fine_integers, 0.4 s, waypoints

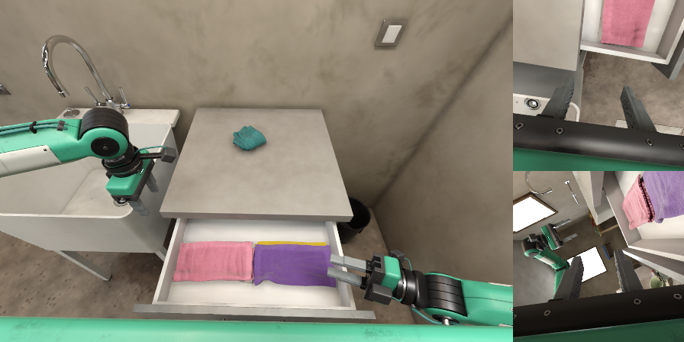R 305 -178 928, 32 93 -16, -26 -7 -96, 40. L 434 275 1003, 0 0 -100, -100 1 0, 60. Base. Camera 131 1 1459, 66 1 -75, 2 -100 0
30499,-17793,92788,-16619,4779,-766,4041,43426,27550,100313,22047,-22344,-54,6030,0,0,0

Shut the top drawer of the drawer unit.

18544,-18213,91465,-16275,2969,-2582,4041,43497,27547,100268,22038,-22338,-59,6030,3,2,1
